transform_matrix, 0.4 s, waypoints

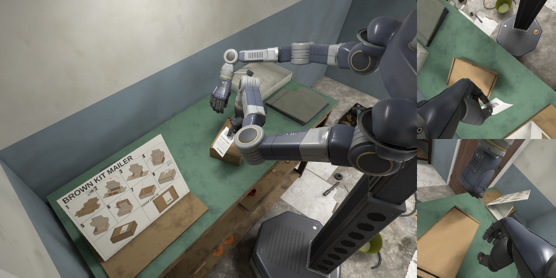R 579 -206 1035, 0 0 -100, 8 100 0, 30, tips 15 25 124, 21 69 125, 4 70 125, -12 70 121, -27 72 109. L 490 -43 1048, 45 56 -70, 33 62 71, 0, tips 16 -41 123, 17 -53 124, 7 -45 66, -10 -41 59, -22 -40 53. Base. Camera 294 686 1840, 26 -62 -74, -93 -37 -1
right matrix: -0.997 0.081 -0.001 0.579 0.081 0.997 0.002 -0.206 0.002 0.002 -1.000 1.035; gripper: 0.030; thumb: 0.015 0.025 0.124; index: 0.021 0.069 0.125; middle: 0.004 0.070 0.125; ring: -0.012 0.070 0.121; little: -0.027 0.072 0.109
left matrix: -0.828 0.332 0.451 0.490 0.553 0.619 0.559 -0.043 -0.094 0.712 -0.696 1.048; gripper: 0.000; thumb: 0.016 -0.041 0.123; index: 0.017 -0.053 0.124; middle: 0.007 -0.045 0.066; ring: -0.010 -0.041 0.059; little: -0.022 -0.040 0.053
base: 0.000 0.000 0.000

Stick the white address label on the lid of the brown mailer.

right matrix: -0.996 0.086 0.000 0.582 0.086 0.996 0.000 -0.203 0.000 0.000 -1.000 1.031; thumb: 0.015 0.024 0.124; middle: 0.004 0.069 0.125; little: -0.027 0.071 0.109
left matrix: -0.638 0.485 0.598 0.489 0.761 0.513 0.396 -0.086 -0.115 0.708 -0.697 1.039; thumb: 0.017 -0.044 0.122; index: 0.017 -0.050 0.124; little: -0.021 -0.040 0.054
base: 0.000 0.000 0.001
